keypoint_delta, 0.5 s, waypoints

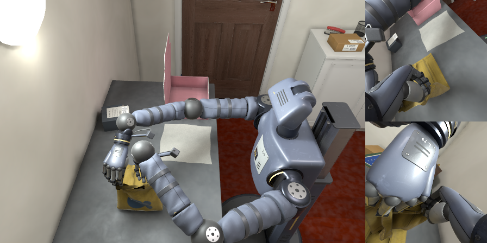R -224 900 591, -7 94 -33, -19 -33 -92, 0, tips 15 44 122, 21 55 125, 4 55 125, -13 50 122, -28 52 109. L -109 901 595, 4 95 -31, 14 -31 -94, 0, tips 17 -44 123, 21 -57 126, 4 -55 125, -12 -51 122, -28 -53 109. Base. Camera 1879, 1 70 71, 100 -1 0

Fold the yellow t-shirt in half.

R499511538500501503498498495t501512495i499490496m500495498r500500500l500500500 L498513544502495488503497487t500486494i499511496m500504498r500500500l500500500 B500500500
